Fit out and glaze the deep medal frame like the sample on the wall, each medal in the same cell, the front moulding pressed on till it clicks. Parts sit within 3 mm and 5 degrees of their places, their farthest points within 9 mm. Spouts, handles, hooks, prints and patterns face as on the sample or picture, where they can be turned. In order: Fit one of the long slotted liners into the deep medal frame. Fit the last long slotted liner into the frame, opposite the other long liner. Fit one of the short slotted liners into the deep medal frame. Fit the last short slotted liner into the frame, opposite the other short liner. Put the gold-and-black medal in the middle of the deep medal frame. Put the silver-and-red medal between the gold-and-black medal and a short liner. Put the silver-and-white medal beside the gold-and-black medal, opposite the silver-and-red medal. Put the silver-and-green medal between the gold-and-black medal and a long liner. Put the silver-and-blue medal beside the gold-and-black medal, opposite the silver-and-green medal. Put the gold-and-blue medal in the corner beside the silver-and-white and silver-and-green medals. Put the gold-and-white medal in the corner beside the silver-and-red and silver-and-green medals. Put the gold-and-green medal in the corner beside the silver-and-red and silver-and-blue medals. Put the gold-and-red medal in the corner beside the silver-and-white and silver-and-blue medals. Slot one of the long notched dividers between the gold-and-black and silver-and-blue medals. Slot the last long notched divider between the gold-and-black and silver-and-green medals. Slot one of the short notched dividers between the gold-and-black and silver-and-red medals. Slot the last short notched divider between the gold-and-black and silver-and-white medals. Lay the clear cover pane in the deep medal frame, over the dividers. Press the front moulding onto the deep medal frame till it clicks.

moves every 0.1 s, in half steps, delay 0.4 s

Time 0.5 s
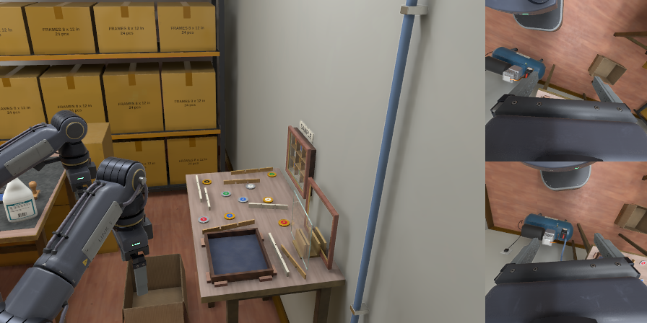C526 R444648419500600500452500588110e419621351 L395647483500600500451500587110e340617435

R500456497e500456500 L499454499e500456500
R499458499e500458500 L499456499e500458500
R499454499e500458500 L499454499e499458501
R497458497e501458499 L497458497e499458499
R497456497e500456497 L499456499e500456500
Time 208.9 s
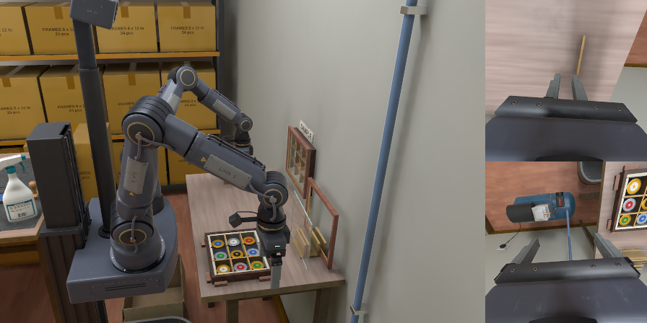C526 R518674452500600500483500598110e450577457 L503705650500600499487501599022e445596629

hold
hold
hold
hold
hold
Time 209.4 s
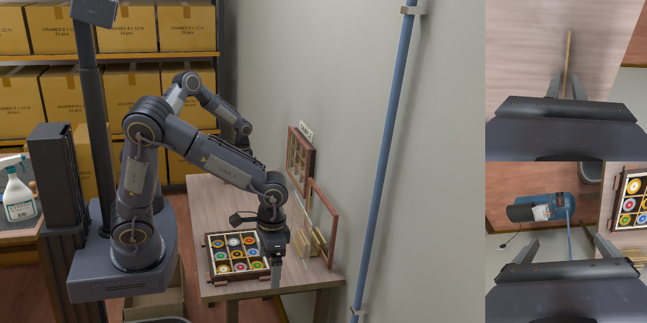C526 R518674452500600500483500598110e450577457 L503712655500600499487501599022e448602633

L499498496
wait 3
L500510497
L501522496501502499500
L500530497
L499528499500500500500
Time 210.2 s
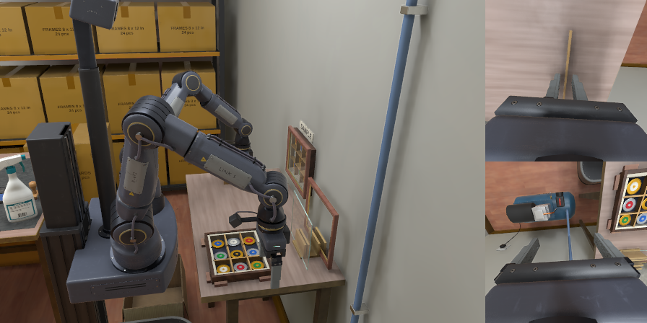C526 R518674452500600500483500598110e450577457 L503712655500600500487500599022e448602633

L497518500
hold
hold
L499498499500500500477
hold
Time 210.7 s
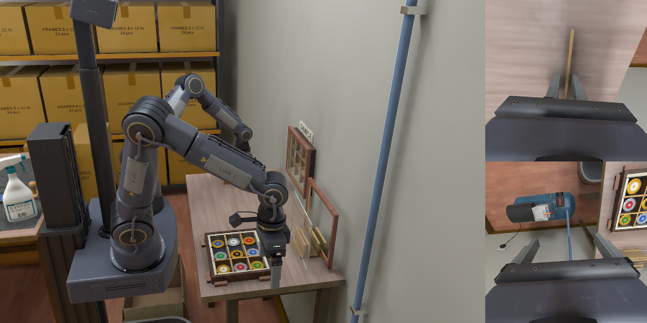C526 R518674452500600500483500598110e450577457 L503718654500600500487500599022e450605634

hold
hold
hold
hold
hold
hold
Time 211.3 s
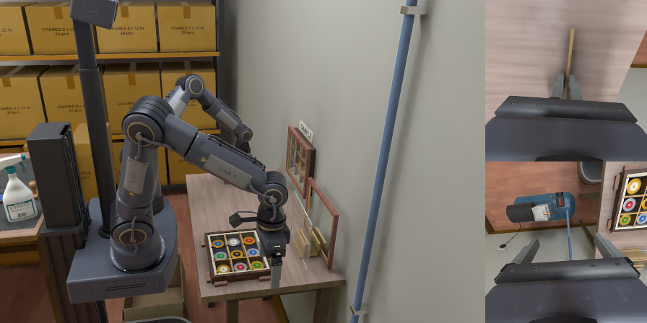C526 R518674452500600500483500598110e450577457 L503719654500600500487500599009e451605634

L499484499
L499466499
L499448499
L497438494
L496442465
L494454428
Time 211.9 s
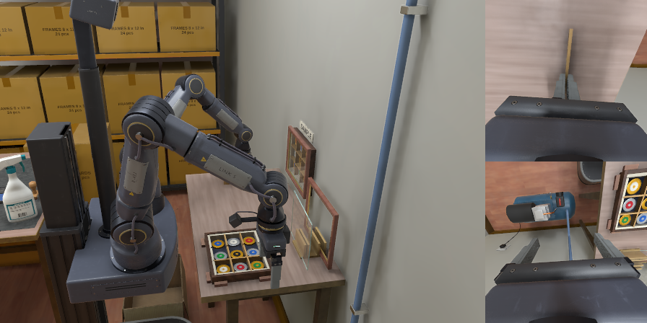C526 R518674452500600500483500598110e450577457 L503718654500600500487500599004e450605634

L492476394501498499500
L489492374
L491500367499498499500
L489500368
L489502365
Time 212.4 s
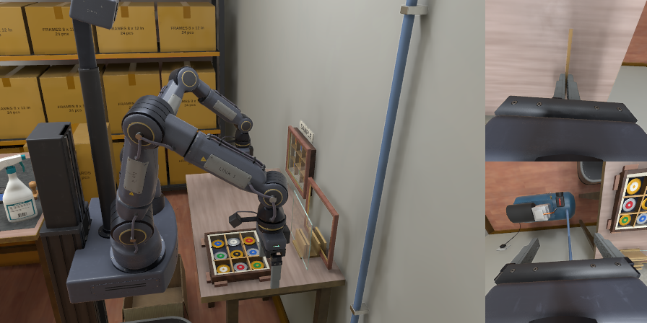C526 R518674452500600500483500598110e450577457 L503705647500600500487500599004e445596628

L489502365500498500500
L491500367e522490454
L489500365499498499500
L488500367
L489500368
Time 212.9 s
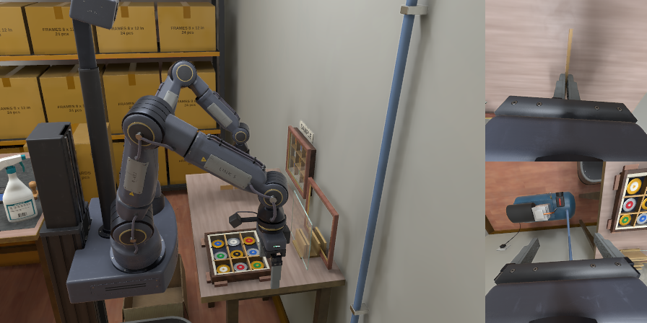C526 R518674452500600500483500598110e450577457 L501704617501600500486500599004e447588616

L491502367500498500500
L489502365
L491500367499498499500
L489500368
L489500377
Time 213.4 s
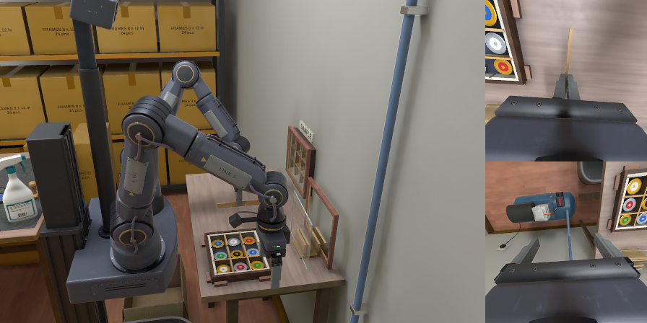C526 R518674452500600500483500598110e450577457 L499705580501600500484500599004e453586602

L490502392
L493508418499498499500
L495516449
L497522477
L497524491
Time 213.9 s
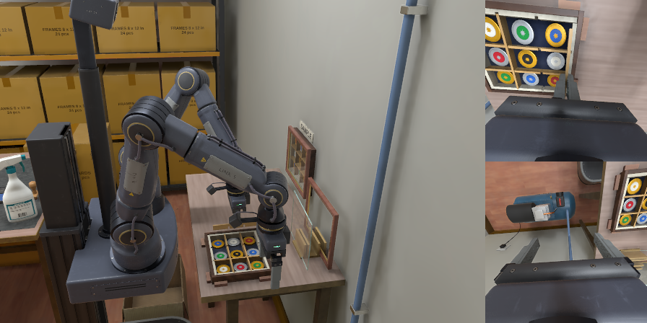C526 R518674452500600500483500598110e450577457 L498705546502600501483500599004e460587581

L499516499
hold
hold
hold
hold
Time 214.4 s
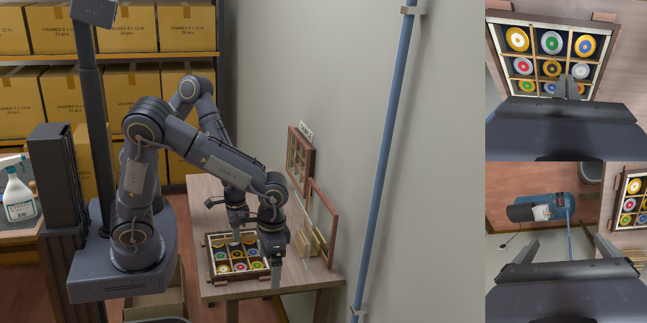C526 R518674452500600500483500598110e450577457 L497710533502600500482500598004e463591571

hold
L499498504
hold
hold
hold
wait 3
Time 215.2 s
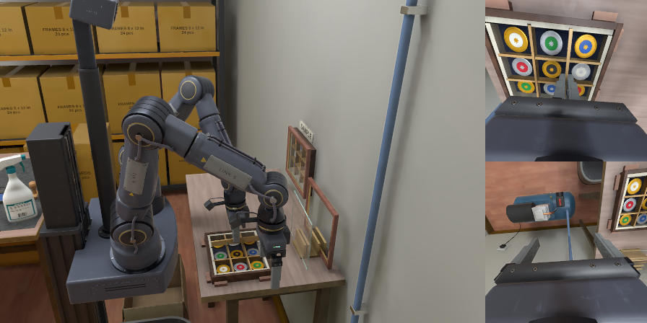C526 R518674452500600500483500598110e450577457 L497710533502600500482500598004e464591571

L496502501
L496506501
L499508501
L499506501
hold
L497502503
hold
L499502504
L499504501
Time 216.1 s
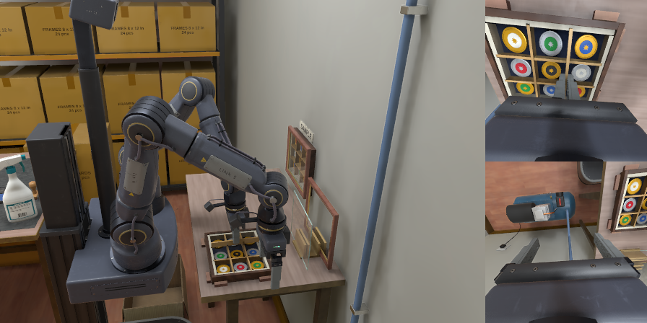C526 R518674452500600500483500598110e450577457 L497712533502600500482500598004e464592570

L497504500
L499504499
L497504500
L497506500
hold
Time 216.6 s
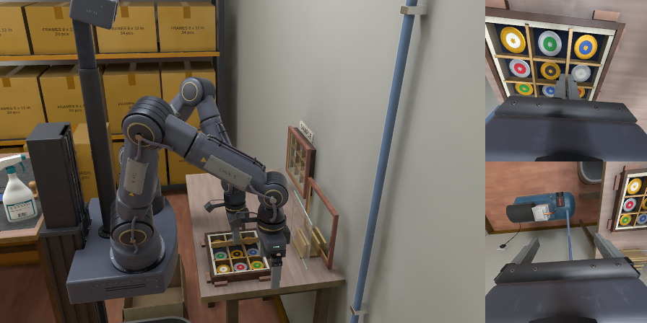C526 R518674452500600500483500598110e450577457 L497712533502600500482500598003e465592570

L499498501500500500500
L497498500
hold
hold
hold
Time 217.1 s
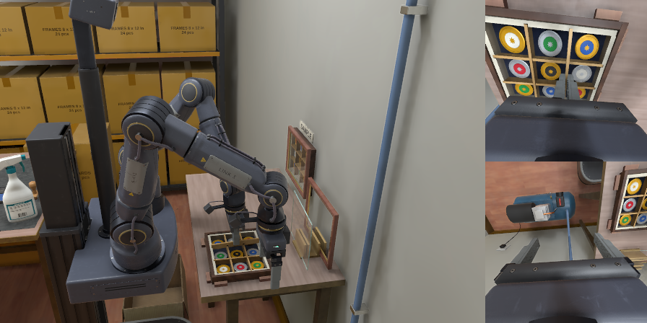C526 R518674452500600500483500598110e450577457 L497713533504600501482500598004e465592569

hold
L496498501499500501500
L494496500
L493494498
L494496500
L496500501
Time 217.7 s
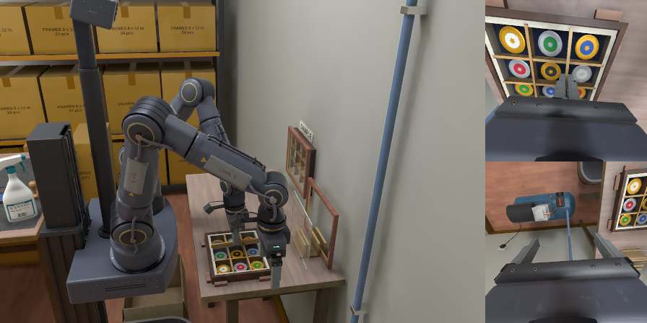C526 R518674452500600500483500598110e450577457 L497713533503600501482500598003e464592569

L496504501
L496508501
hold
L499498501
L499498501
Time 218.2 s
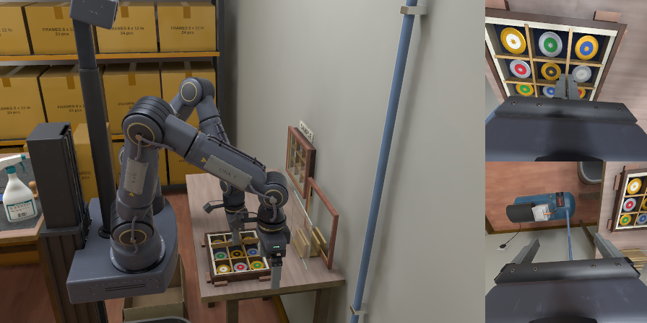C526 R518674452500600500483500598110e450577457 L497713533503600500482500598003e464592569

hold
hold
hold
hold
L497498500
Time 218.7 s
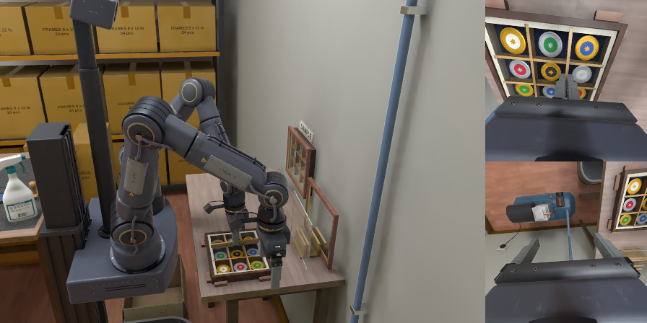C526 R518674452500600500483500598110e450577457 L497713533503600500482500598003e465592569

L496496499
L496494496
hold
L496498499499500501500
L496502499
L496504499
L496506499
L496506499
hold
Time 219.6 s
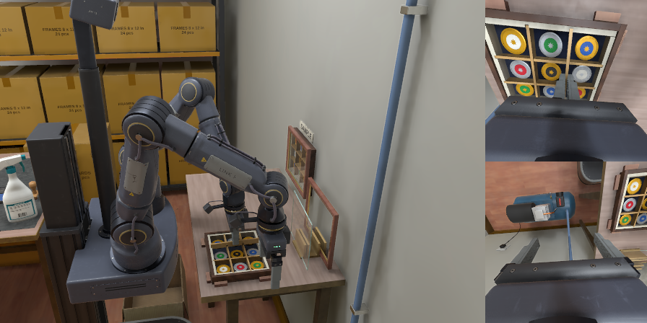C526 R518674452500600500482500598110e450577457 L497713533503600501482500598003e464592569

L497498500500500500500
L497498500499500501500
hold
L497500500
hold
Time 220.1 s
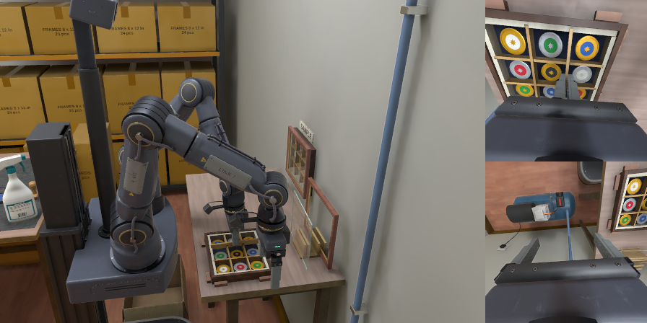C526 R518674452500600500483500598110e450577457 L497713533504600501482500598003e464592568

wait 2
L496496501
L496494501
hold
L496500501
L496504501
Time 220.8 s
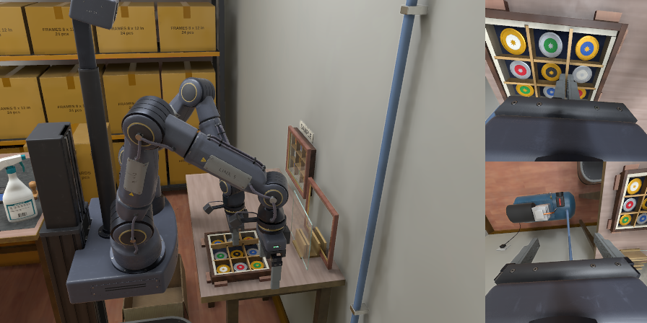C526 R518674452500600500483500598110e450577457 L497713532503600501483500598003e464592568

L496506501
L496506501
L496506501
L496506501500500503500
hold
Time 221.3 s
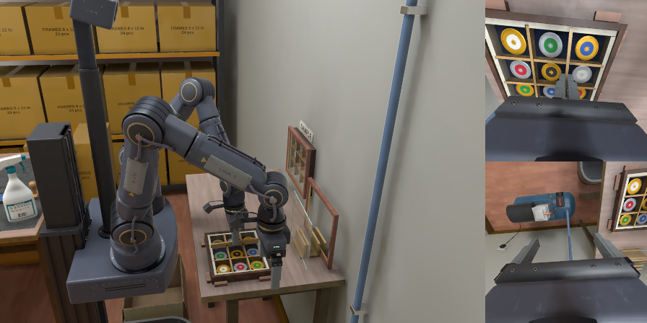C526 R518674452500600500483500598110e450577457 L496713533503600500483500598003e464592569

L497498503499500501500
hold
hold
L497500500
hold
hold
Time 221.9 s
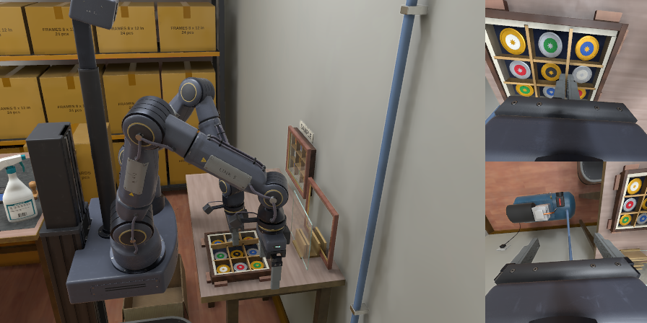C526 R518674451500600500483500598110e450577457 L496713533504600500483501598003e464592568

L496498501500500503500
L496496501
L497494500
L497496500
L497500500
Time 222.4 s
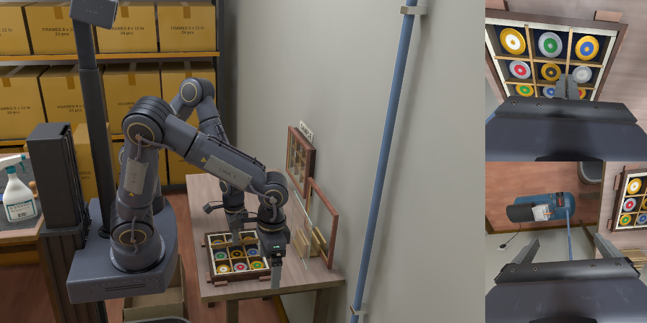C526 R518674452500600500483500598110e450577457 L496713533504600500483500598003e464592569

L496504501
L496506501
L496506501
L496506501
hold
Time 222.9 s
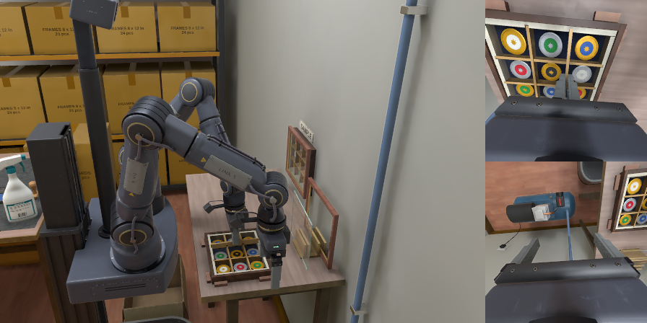C526 R518674452500600500483500598110e449577457 L496713533502600500483500598003e464592569

L496506501
L499498501500500500500
hold
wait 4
L496498501500498503500
L497496503
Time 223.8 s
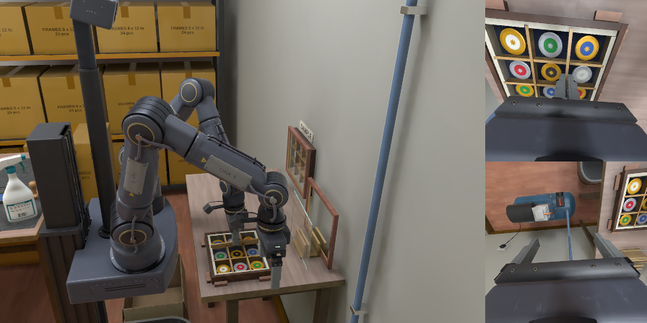C526 R518674452500600500483500598110e450577457 L497713533503600501483500598003e464592568

hold
L496498501
L496502501
L496504501
L496506501
L496506501
L496506501
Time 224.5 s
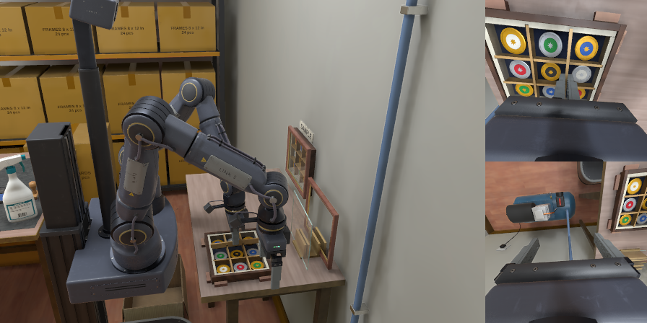C526 R518674452500600500483500598110e450577457 L496713533502600501482500598003e464592569

hold
hold
L497502503499500504500
L499502504497500508500
L500502503
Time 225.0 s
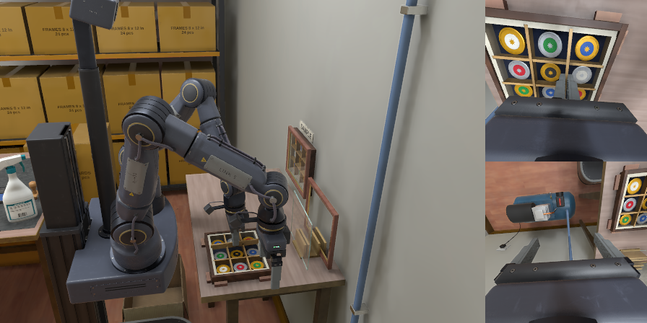C526 R518674452500600500483500598110e450577457 L497714533502600500482500598003e465593569

L499504501500500503500
L499508501
L499508501
L501504501
L503500503
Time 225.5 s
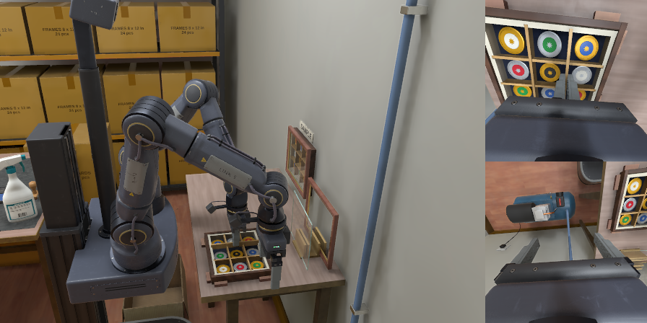C526 R518674452500600500483500598110e449577457 L497715533498600499482500598003e467594571

L503504503500500497500
L503506503
L501506501500500497500
hold
L501504501
hold
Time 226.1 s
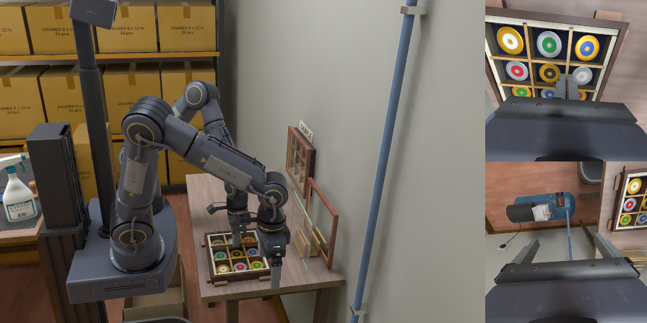C526 R518674451500600500483500598110e450577457 L497716533497600500482500598003e468595570

hold
L501506501500500497500
L504512501
L506512503500500497500
L508508503
L513508504499500496500
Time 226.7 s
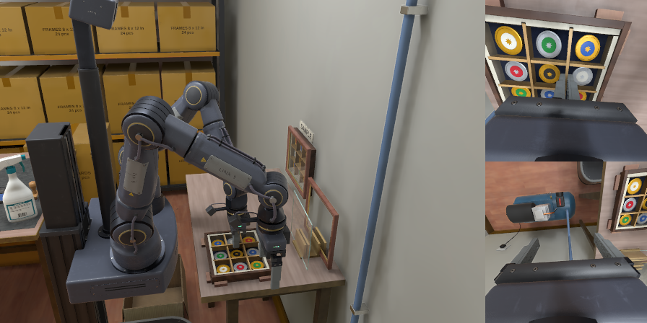C526 R518674452500600500483500598110e450577457 L497716533499600500482500598003e468595569

L518506505500500494500
L523504506
L528504506502500493500
hold
hold
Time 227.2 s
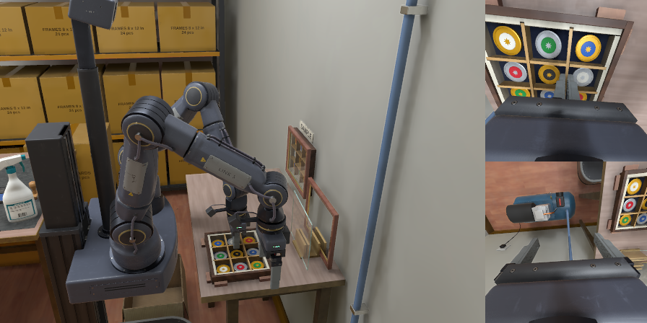C526 R518674452500600500483500598110e450577457 L497717533500600500482500598003e468595569

hold
L518502505500500494500
L508502503500500497500
L503500503
L499500501500500500510
L499500501500500500509
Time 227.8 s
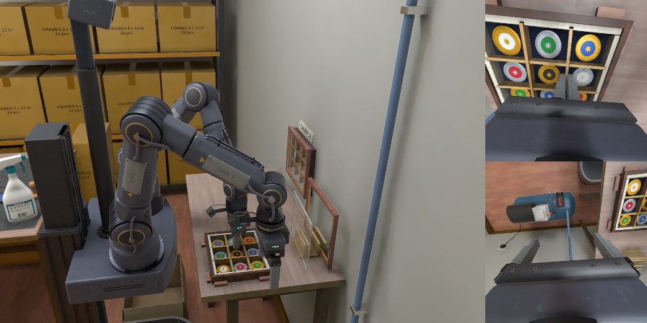C526 R517674451500600500483500598110e450577457 L497717533499600501482499598003e468596568

hold
hold
hold
hold
hold
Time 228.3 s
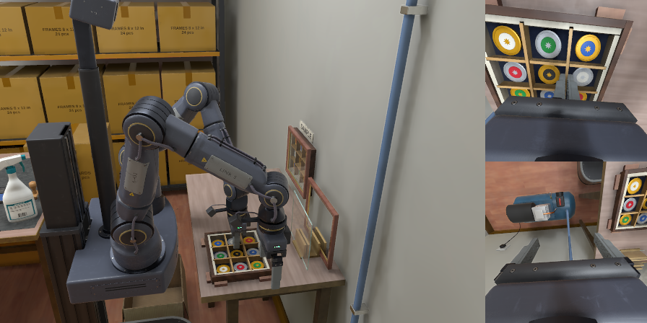C526 R518674452500600500482500598110e450577457 L497717533499600501482499598003e468595568

hold
R503496514500506500460 L499482501
R508494528500516500460 L499464504
R518490553500528500460 L498444516
R527488571500540500460 L497436537500500500487
R537486592500552500460 L499446576
R544482608500560500460 L501458616499500499500
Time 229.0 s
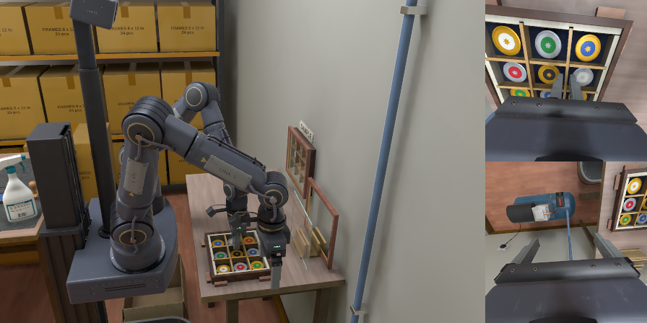C526 R518674452500600500484500599110e450577457 L497716533499600501482499598012e467595568

R546480617500564500460 L502468640
R544480614499564499471 L501470636
R545482612501566499500 L501472627
R545482612501566499500 L500476615
R546482611501566499500 L499484582
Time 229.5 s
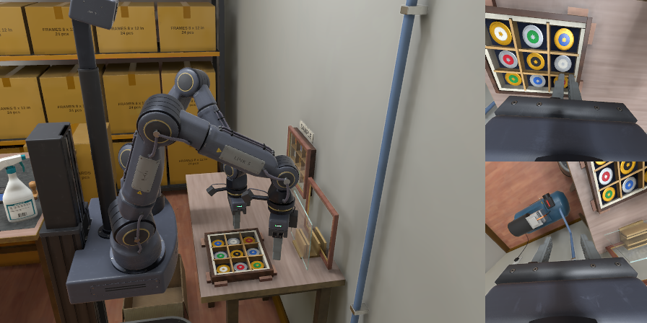C526 R526671472499600500522500598049e456577464 L497703548500600500483500598000e458586583

R546482614500566500500 L501490552
R545482612500566500500 L500494523
R544484608500562500500 L498498507
R538484600501558499500
R531488581501548499500
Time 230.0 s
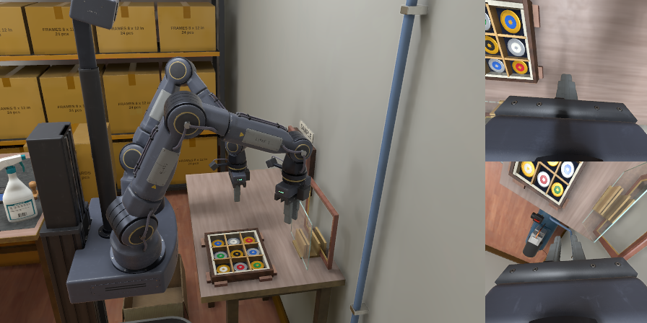C526 R538666501500600500571500570020e467581481 L497697578500600500483500598000e447582601

R522494554501536499500 L499498499
R512502530501524499500
R504504510
R500502503500504500500
hold
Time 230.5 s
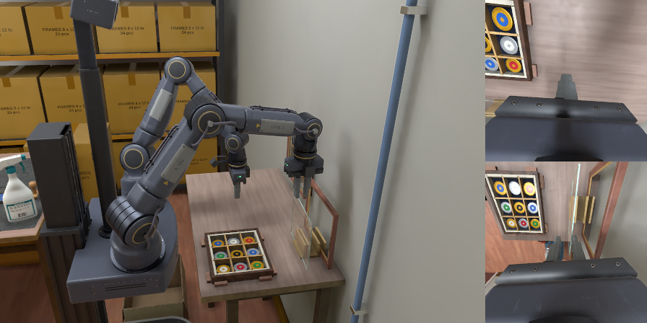C526 R548662528499600500597501525020e476589500 L497696581500600500482500598000e446582602

hold
hold
hold
R497498497
L497500497
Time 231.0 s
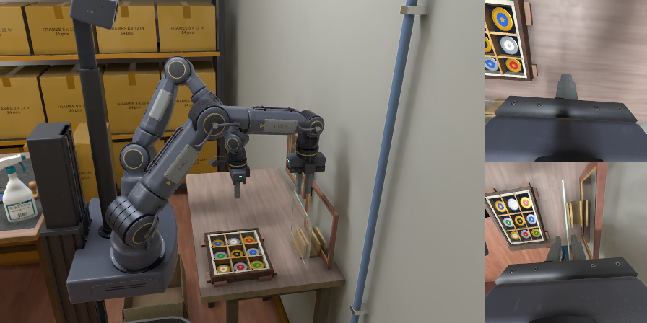C526 R550663532499600500599501513020e478592504 L497696581500600500482500598000e446582602

hold
R499498499
L499498499
hold
R499506499 L497500491
R499520499 L495502477
R500536497 L491506453
R499550496 L486510425
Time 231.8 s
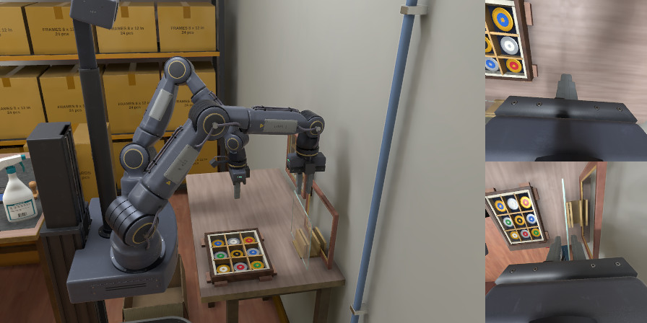C526 R550663532499600500599500513020e478592504 L497697580500600500482500598000e446582602

R499552496 L480514399
R497548497 L478516379e533508440
R499542499 L476516370
R499534499 L475516371
R499524499499500499480 L474518367
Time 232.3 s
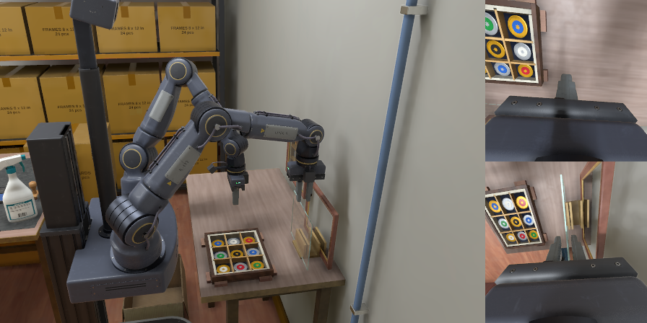C526 R551671531499600500599501513020e479593504 L496698569500600500482500598000e449582597

L475518368
L475518377
R499498501 L478516388
L483518411
L488524442
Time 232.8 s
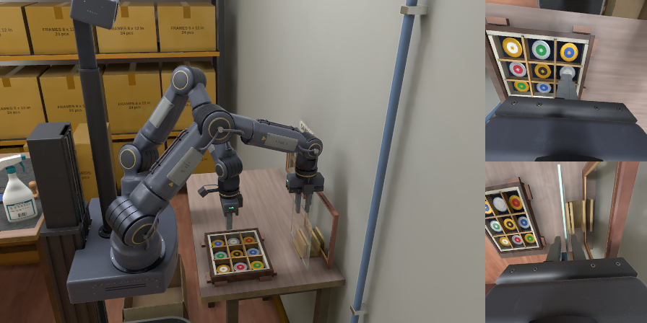C526 R551680531500600500599500514020e481595506 L490703536500600501482499598000e457585578

L493532470
L496536490
L499530499
L499520501
L499514501
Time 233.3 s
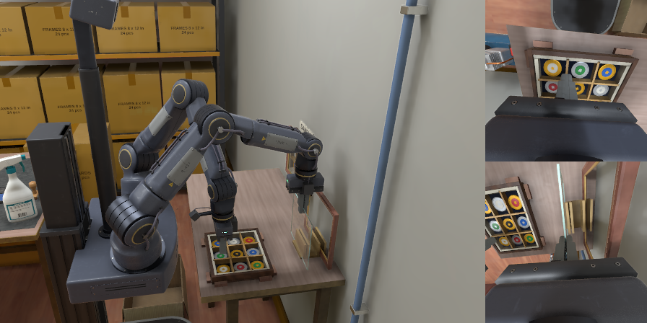C526 R551680531500600499599500514002e481595506 L486709513500600501482499598000e460591558

L499512501
L499508501
hold
hold
hold
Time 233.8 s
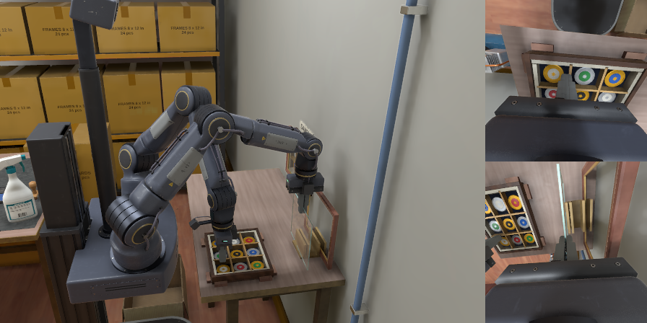C526 R551680531500600499599500514002e481595506 L486715512500600500482500598000e462595554

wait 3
R499500501
hold
hold
R499488501 L499492501
R499476501 L499476504
R497462500 L500454514
R497458500 L502444531
R497456500 L510454568
R499456501 L518470605
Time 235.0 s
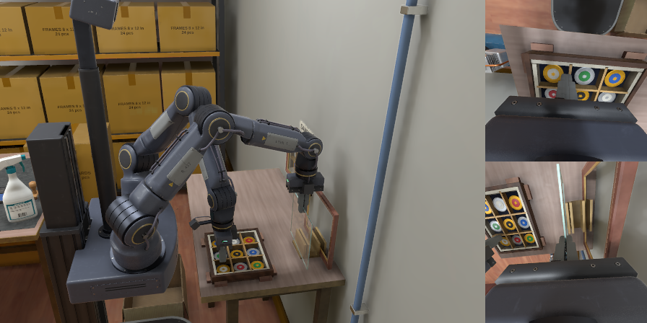C526 R551679531500600500599500514002e481596506 L486714512500600501482499598000e462595554

R499458501 L522480623e494478598
R499458501 L521480625
R497462500 L519480626
R497466500 L521480628
R497480500 L521480628
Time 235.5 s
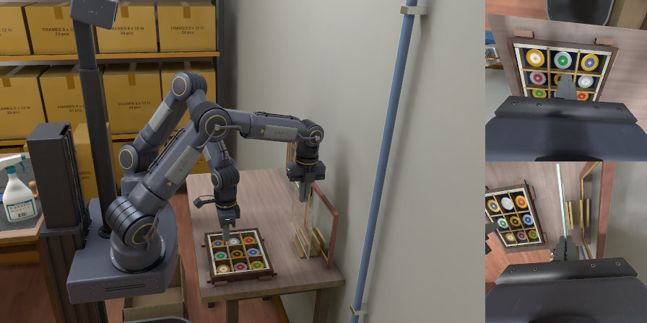C526 R551669531500600500599500513002e479593505 L489704528500600500483500598000e458587567

L521482622
L518482611
L516484596
L512490569
L506494544
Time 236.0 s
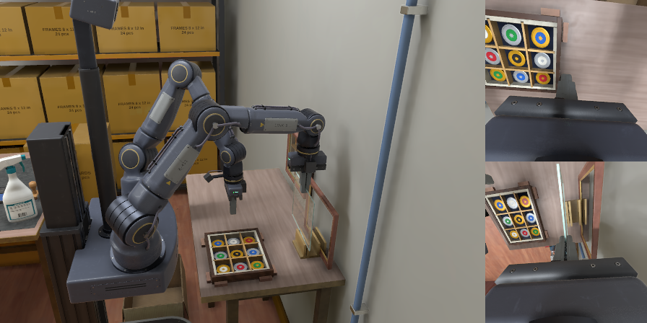C526 R551662531500600500599500514002e478592504 L495699561500600500482500598000e452583591

L503498520
L500498506
hold
hold
B497500500
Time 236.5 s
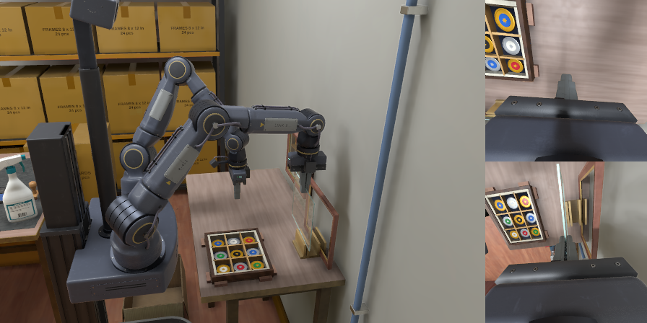C526 R551662531500600500599500514002e478592504 L498696580500600500483500598000e446582602

B488500500
B474500500
R492494497501500499500 B460500500
B449500500
B442500500
B437500500
